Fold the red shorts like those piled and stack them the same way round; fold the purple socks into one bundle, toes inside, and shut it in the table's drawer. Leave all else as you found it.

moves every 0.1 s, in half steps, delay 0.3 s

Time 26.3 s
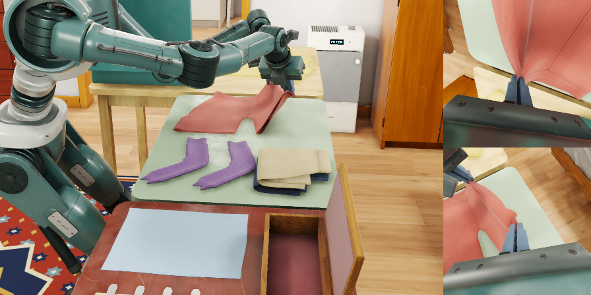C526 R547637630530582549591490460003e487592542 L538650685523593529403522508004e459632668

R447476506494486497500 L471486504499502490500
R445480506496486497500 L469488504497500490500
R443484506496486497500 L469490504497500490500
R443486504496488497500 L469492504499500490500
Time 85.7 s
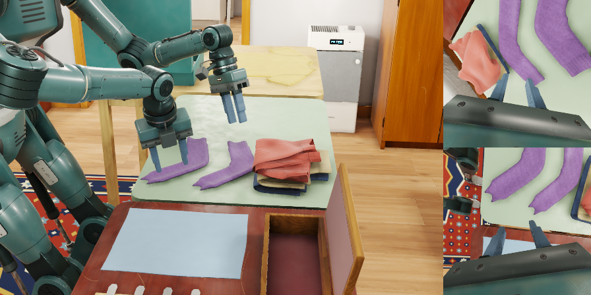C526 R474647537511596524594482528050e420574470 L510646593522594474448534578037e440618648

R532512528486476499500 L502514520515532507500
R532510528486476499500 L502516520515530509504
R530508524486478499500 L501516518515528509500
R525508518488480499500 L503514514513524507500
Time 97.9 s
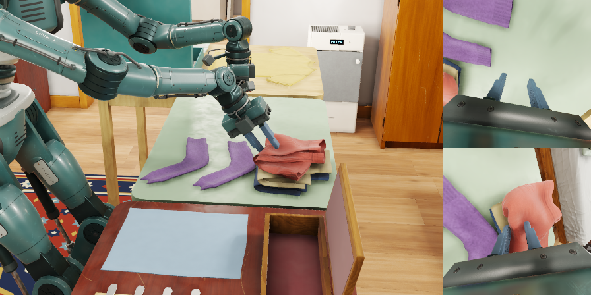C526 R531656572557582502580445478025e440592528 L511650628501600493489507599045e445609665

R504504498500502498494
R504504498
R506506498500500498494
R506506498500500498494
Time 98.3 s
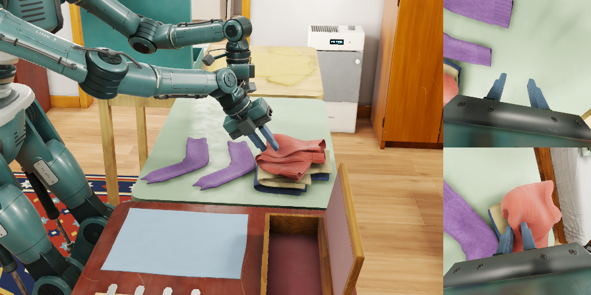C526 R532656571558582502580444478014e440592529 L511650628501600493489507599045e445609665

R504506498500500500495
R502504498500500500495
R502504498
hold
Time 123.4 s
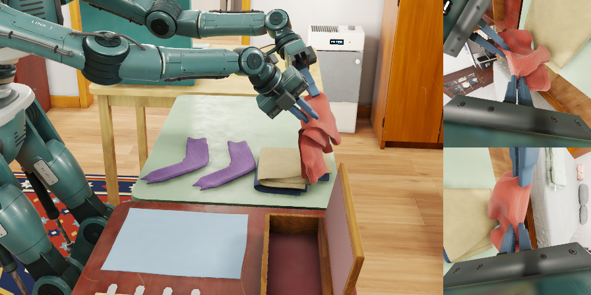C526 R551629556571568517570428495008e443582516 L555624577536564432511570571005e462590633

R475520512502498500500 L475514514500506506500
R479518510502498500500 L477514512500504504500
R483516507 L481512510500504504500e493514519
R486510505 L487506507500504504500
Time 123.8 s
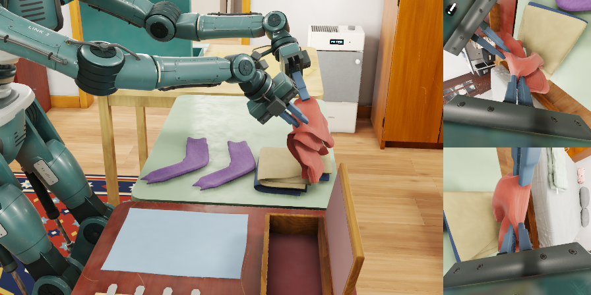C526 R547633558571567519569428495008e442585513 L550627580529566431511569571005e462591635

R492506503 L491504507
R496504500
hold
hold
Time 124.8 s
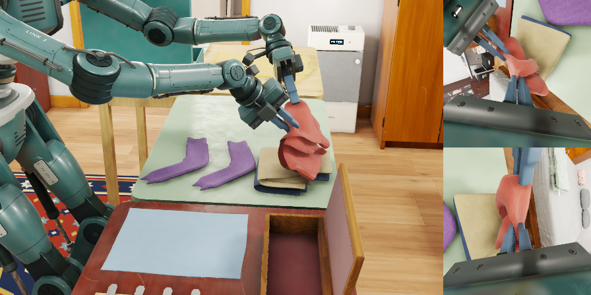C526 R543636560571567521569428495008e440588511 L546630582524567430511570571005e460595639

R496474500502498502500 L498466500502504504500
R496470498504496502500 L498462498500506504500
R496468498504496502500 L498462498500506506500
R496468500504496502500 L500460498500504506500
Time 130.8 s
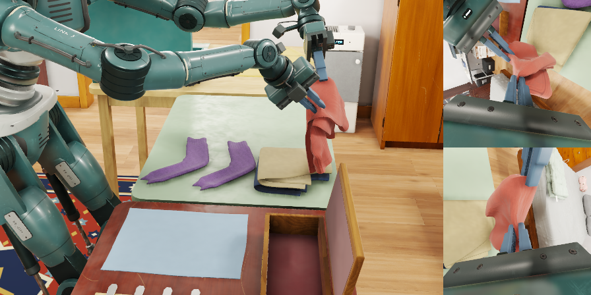C526 R557622558567568530572431495008e456582501 L561614578514570430511570571005e480585634

hold
hold
hold
R504502500 L504502502
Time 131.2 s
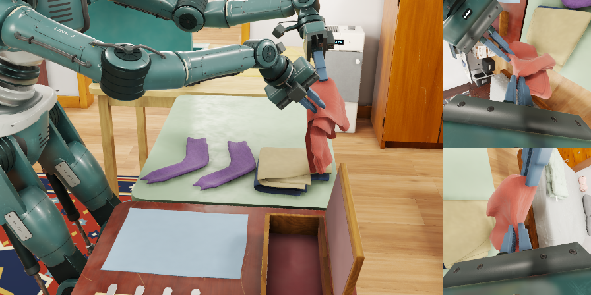C526 R557622558567568530572431495008e456582501 L561614578514570430511570571005e480585634

R508506501 L510508505
R514510505 L515516507500498498500
R519514507498502500500 L519520509500496496500
R517514507 L517522509500496494500
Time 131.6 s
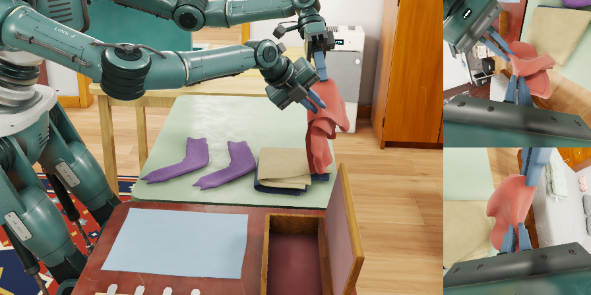C526 R557623558567568530572431495008e457582502 L562615578514570430511570571005e481583633

R508512505498502498500 L509520507500496496500
R492510503 L492518507
R478508504498502500500 L476512504500500500500
R468506503 L462510505
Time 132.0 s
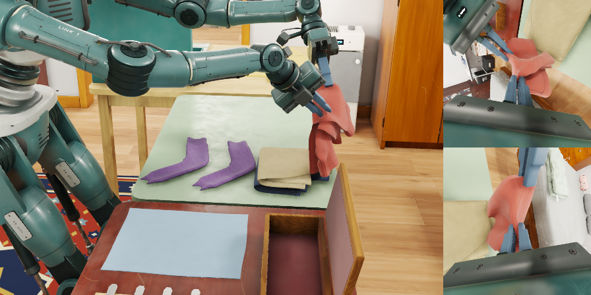C526 R561626559568568528572431495008e458582507 L565619580518569430511570571005e481582632

R464506503498502500500 L456508505500502502500
R466506503498502500500 L456508503
R468508501 L460510503
R468508503498500500500 L462512503
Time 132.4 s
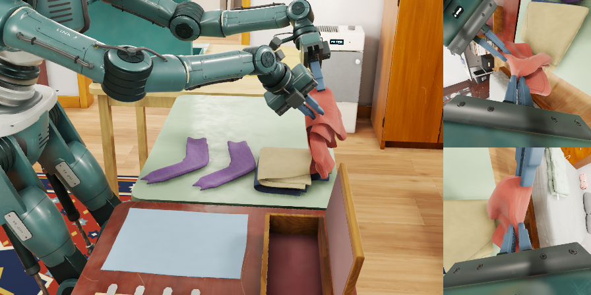C526 R556627560568568527572430495008e456584504 L559621581518569430511569571005e477591636

R470510502498502500500 L464512503
R472510500 L466512501
R472512500498502500500 L466514501
R472514500 L466516501
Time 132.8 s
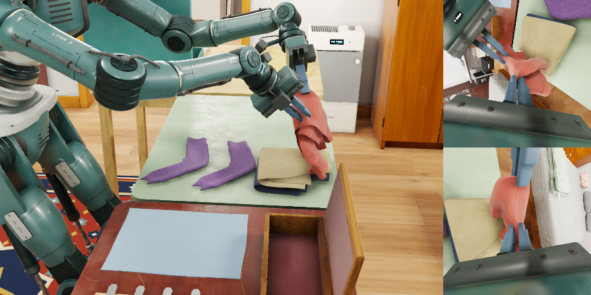C526 R549629560569568525571430495008e454586499 L550623581517569430511569571005e472601642

R472514500498502500500 L466518501
R474516500 L468520501
R474516500498502502500 L470520500
R476516500 L470522500
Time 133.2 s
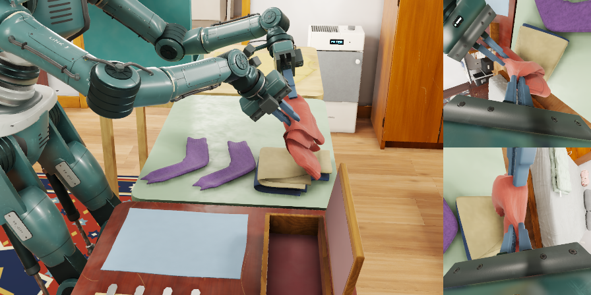C526 R543632560569569523571430495008e451589496 L543627582517569430511569571005e466608645

R476518500498502500500 L472522502
R476520500 L472524502
R478520500498500500500 L474524500
R482518499498502500500 L476524500
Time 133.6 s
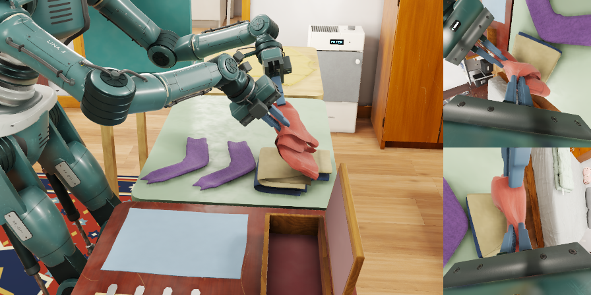C526 R536636560569570521572431495008e448592493 L535632582517569430511569571005e459615648

R484518499498502500500 L480520500
R488512499 L486516499
R494508498 L492510499
R498504500 L496504500
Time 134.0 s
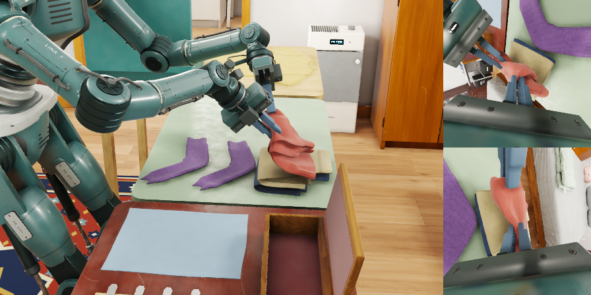C526 R532639560569570519572430495008e447594492 L531637582517569430511569571005e456618649

hold
hold
hold
hold
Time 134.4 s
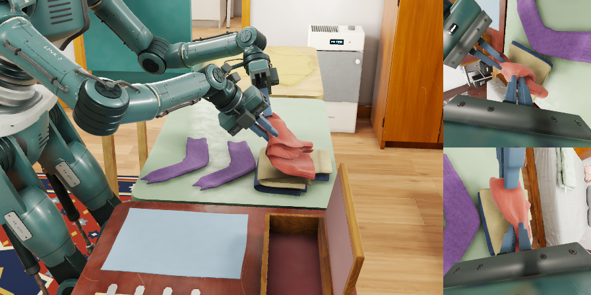C526 R531641560569570519572430495008e446595492 L529638582517569430511569571005e454619650

hold
L498498500
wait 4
R498502500 L498502500500502498500
R496506500 L498504500498506496500
R492510499 L494506502496510494500
R488512501500500502500 L492510505495512490500
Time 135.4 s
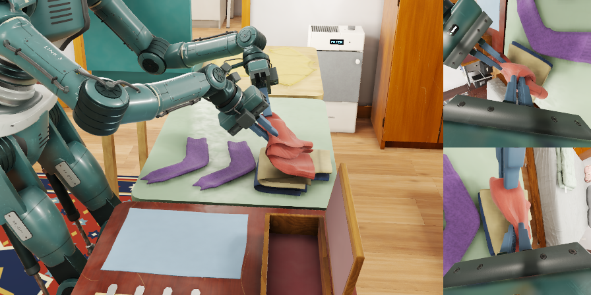C526 R531641560569570519572430495008e446595492 L529638582517569430511569571005e453619650

R484516501502498502500 L488516503493516489500
R482518501502498502500 L488518503493518487500
R482520499 L486522503493520487500
R484520499500500502500 L482524503495520488500
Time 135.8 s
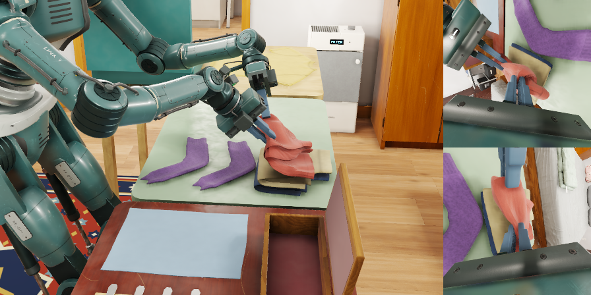C526 R530643560569570519572431495008e445596492 L528640582516566427519571568005e452620651

R486518501500500504500 L482524503495518490500
R488514501 L484522503495516492500
R490510501 L490518503498510494500
R494506498 L494510500500506498500
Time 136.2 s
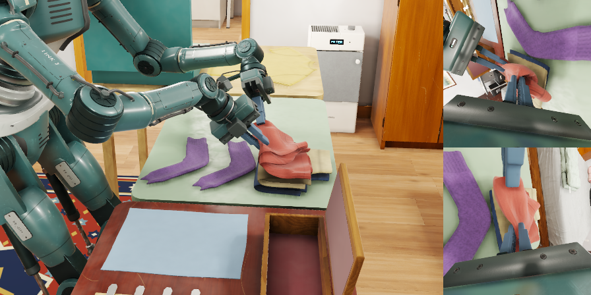C526 R526647561568571521573432495008e443599491 L525644582511561422535571561005e450622652

R498502498 L496504500500504500500
hold
R500500500
hold
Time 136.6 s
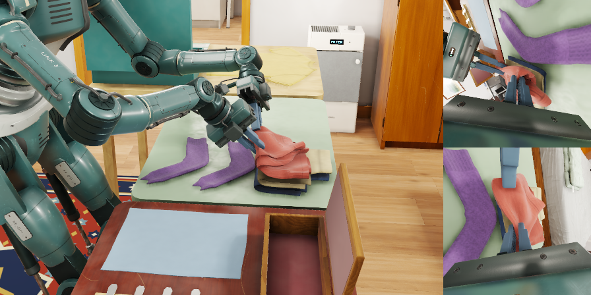C526 R524649561567572521574433495008e442600491 L522648583507559420543571556005e448622653

hold
L500502500500500502500
R500502500 L498504500500500506500
R498504498 L498506500501500510500
R498506498 L500508500501500516500
R498508500500500498500 L500512500502500520500
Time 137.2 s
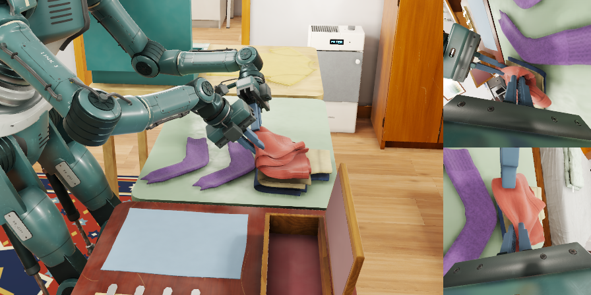C526 R524650561567572521574433495008e442600491 L522648583506559420543571556005e449622653

R498508500 L502514502502500522500
R498508500500500498500 L504514500502500524500
R500508498 L506512498502500524500
R500508498498502498500 L508510497502500520500
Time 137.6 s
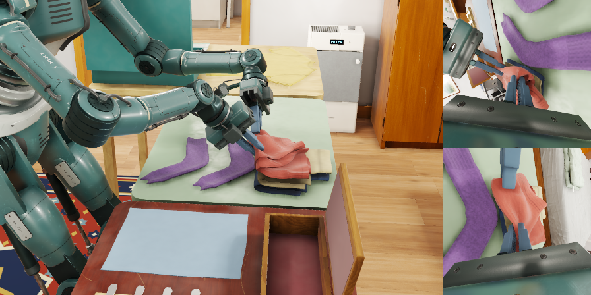C526 R523651561567571521573432495008e441601491 L522650582500560420535575556005e451621651

R500506500 L512510499501498516500
R500506500498502498500 L516510499503498510500
R502508498500502496500 L520510494502500506500
R504508496 L524508494
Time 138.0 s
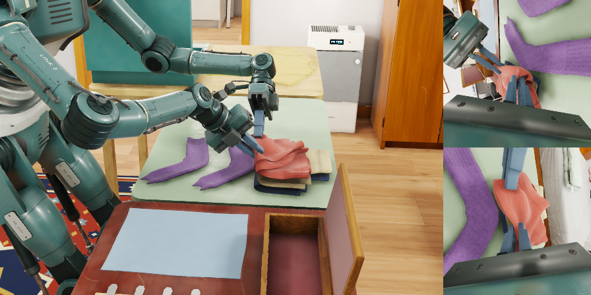C526 R523653561568570520572431495008e441602491 L523653582490560420521580557005e457617647

R506506496498500498500 L524506494500500502500
R508504497 L524504494
R508504497498502500500 L524504494
R508504497498502500500 L524502494
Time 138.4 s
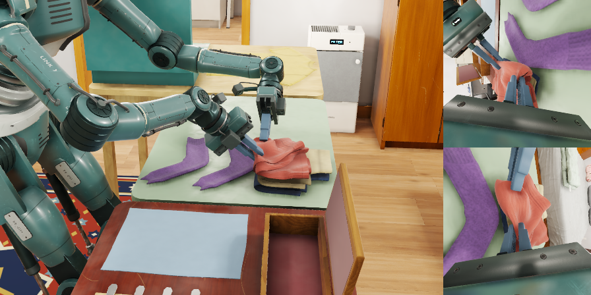C526 R524654560570569519571430495008e440603492 L527655581487560421516580558005e462613643

R506502498498502500500 L520502494
R504502500 L514502497
R504502500 L508502497
hold
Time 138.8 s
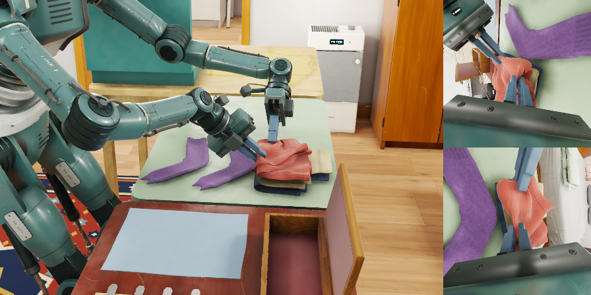C526 R525655560570569517571429495008e441603493 L532655580486559421516580557005e468607638

hold
hold
hold
hold
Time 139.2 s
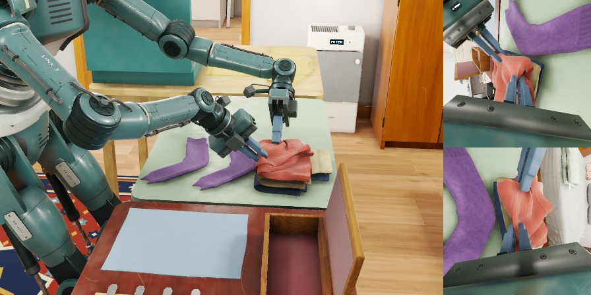C526 R526655560570569517571429495008e441603493 L534656580486560421516580558005e470604636

hold
L502498498500500500510
L500494494500500500519
L499492492
L498494496
L500496504
L503498512
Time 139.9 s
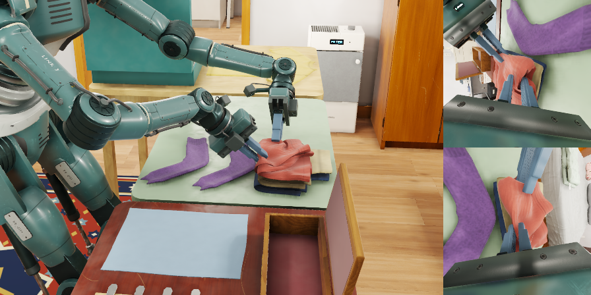C526 R526655560570569517571429495008e441603493 L534654579486559421516580557022e470604636

L506496526
L507496536
L509494535502498498500
L510494527504496494500
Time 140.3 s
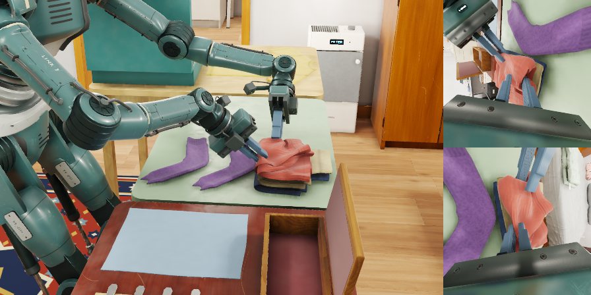C526 R526655560570569517571429495008e441603493 L534653580486560421516580558024e470605637

L513496515511494487500
L515496507517490481500
L514494503518488476500
L516494505518488476500
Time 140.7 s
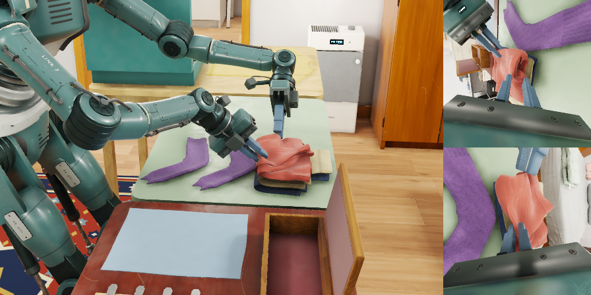C526 R526655560570569517571429495008e441603493 L536652587490562422517578560024e469605641

L518494503518488476500
L520492504518488476500
L518492505516488477500
L520490504516488477500e489508517
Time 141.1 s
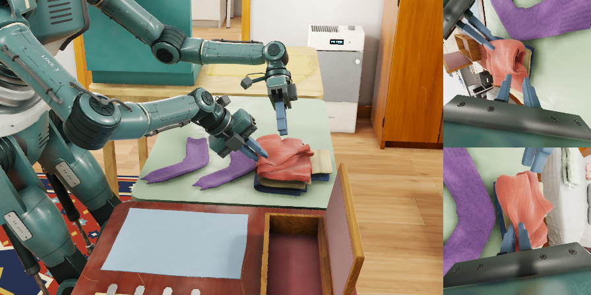C526 R526655560570569517571429495008e441603493 L540651588508573432524565572024e464611646

L518492503516488479500e493504515
L518490501515490481500
L512494501509494487500
L508498501505496492500
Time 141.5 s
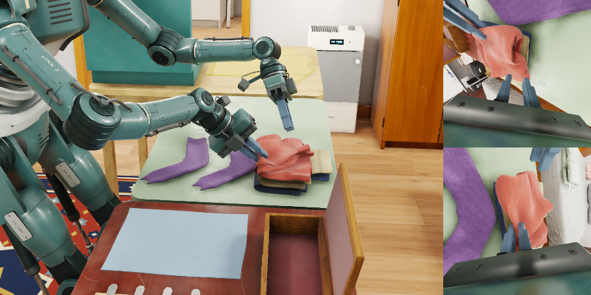C526 R526655560570569517571429495008e441603493 L544649589527578443527550582024e461613650

L504500502
hold
hold
L500504502498498500500
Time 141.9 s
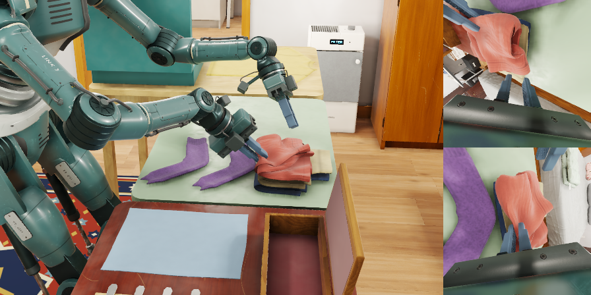C526 R526655560570569517571429495008e441603493 L546648589536578450528542586024e460613651

L502508504494494500506
L504512506488490501500
L506518506482486501510
L509524509478482502500
L511526511476480502505
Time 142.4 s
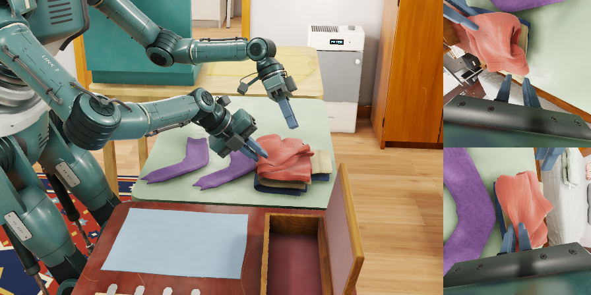C526 R526655560570569517571429495008e441603493 L546649590537577449526544586025e459614651

L511526509474478500500
L509528509476478500504
L509524511478482502500
L509520511480484502500
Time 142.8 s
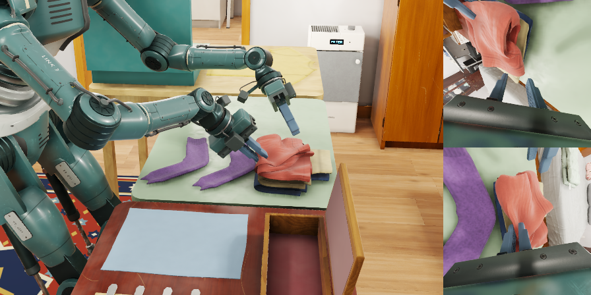C526 R526655560570569517571429495008e441603493 L548653592543569442515557581040e455618651

L505514508486488501500
L502510504492492501500
hold
hold
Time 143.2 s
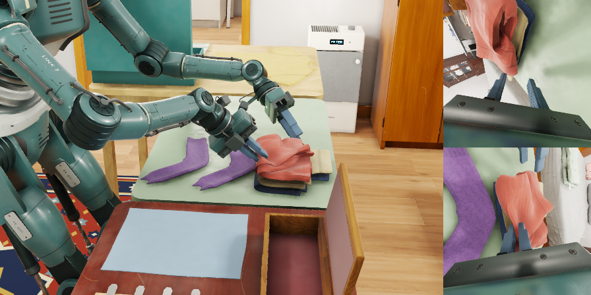C526 R526655560570569517571429495008e441603493 L550658594552559438504571571044e450622650

hold
L498500496
L497502492
L495502484
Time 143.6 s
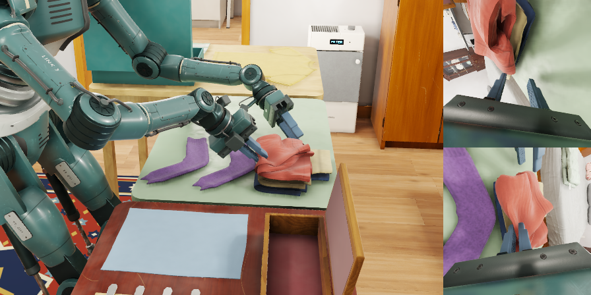C526 R526655560570569517571429495008e441603493 L551660594554557438501573568044e449622649

L494502478500500500497
L492502475
L492502475
L495502482
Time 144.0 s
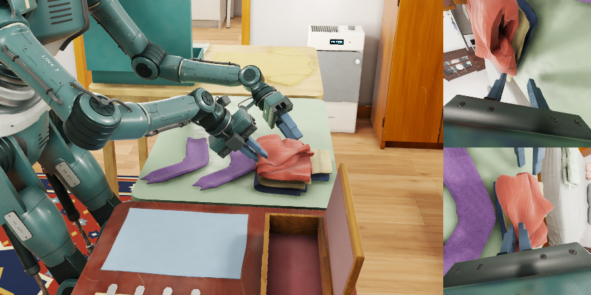C526 R526655560570569517571429495008e441603493 L550660592554557438501573568044e449623649

L497502490
hold
hold
L500500498500500500492
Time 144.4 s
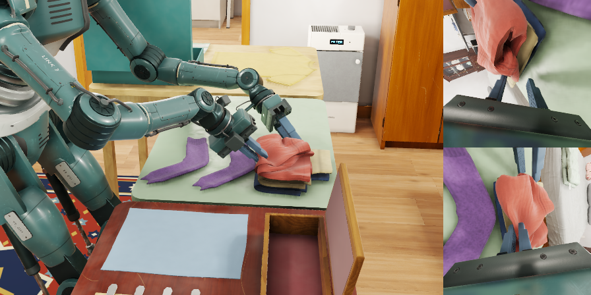C526 R526655560570569517571429495008e441603493 L549660588554557438501573568041e448623646

hold
hold
hold
L500500500500500500493
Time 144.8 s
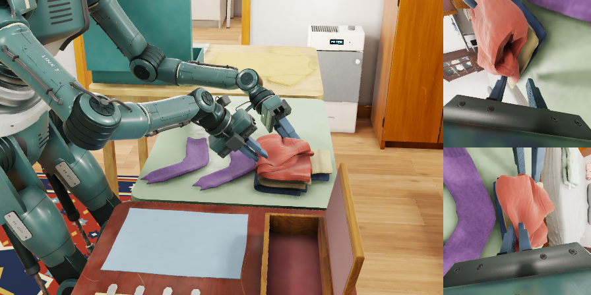C526 R526655560570569517571429495008e441603493 L548660587554557438501573568035e448624646

hold
L498500498500500500493
hold
hold
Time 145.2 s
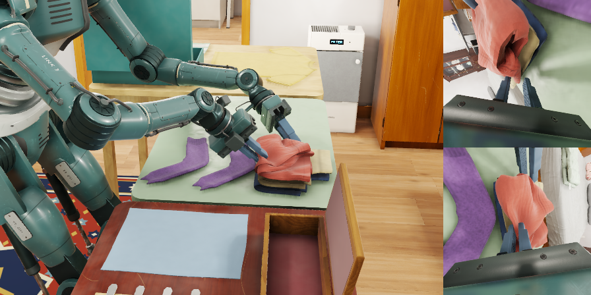C526 R526655560570569517571429495008e441603493 L548660587554557438501573568026e448624646

L500500500500500500492
hold
L498504496
hold
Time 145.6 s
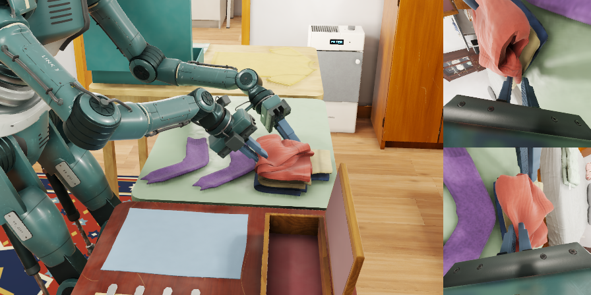C526 R526655560570569517571429495008e441603493 L548660587554557438501573568016e448624646

hold
L500504498500502502494
L498504498500502502494
hold
L498508502
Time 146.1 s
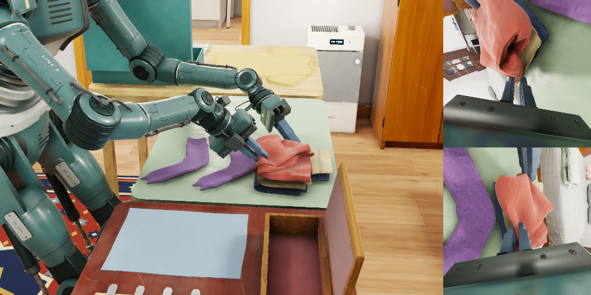C526 R526655560570569516571429495008e441603493 L548660587554557438501573568012e448624646

hold
L498508502502500500490
hold
L498508502502500502500
hold
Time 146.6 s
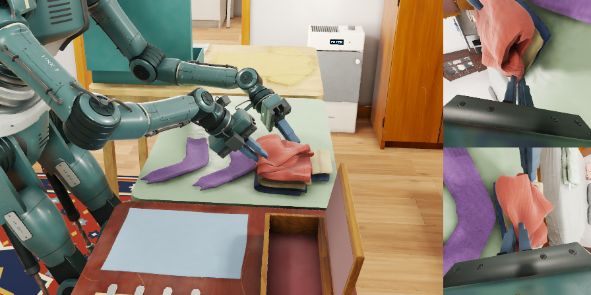C526 R526655559570569516571429495008e441603493 L548659586554556437502574567006e448624646

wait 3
L500506502
L502502502
L504494500
L506486498
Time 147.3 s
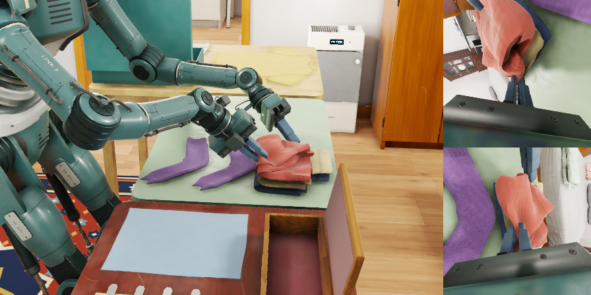C526 R526655559570569516571429495008e441603493 L548659586554556437502574567004e448624646

L510478495
L513478493
L517482491
L519488488502502498500
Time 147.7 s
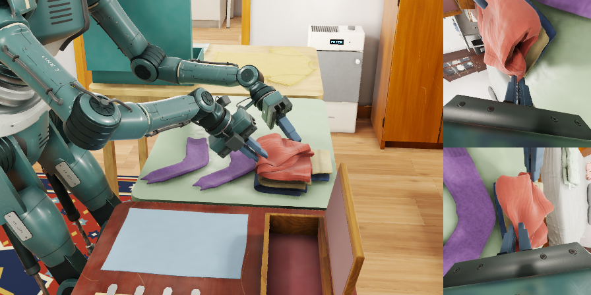C526 R526655560570569516571429495008e441603493 L549657586553557438501573568004e449623646

L521492488504502498500
L523494488504502498500
L525496488504502498500
L525498486502502498500
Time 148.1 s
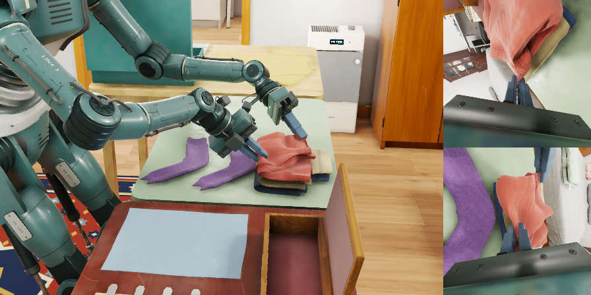C526 R526655560570569516571429495008e441603493 L553653584553557438502573569004e452621644

L523502486
L523508490
L519512492
L517512493
